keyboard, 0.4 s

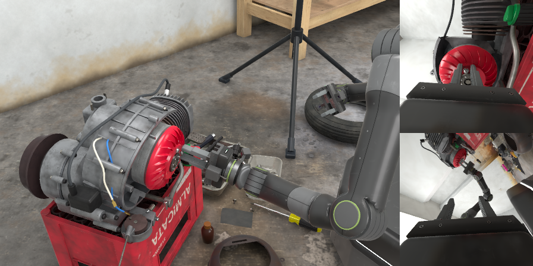R 391 802 1279, -63 -23 -74, 38 74 -56, 58. L -67 709 912, -90 -19 39, -20 98 2, 19. Camera 1117, -2 58 82, 100 4 0

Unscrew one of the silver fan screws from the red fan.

L> f2 k11 q2 j5 x11
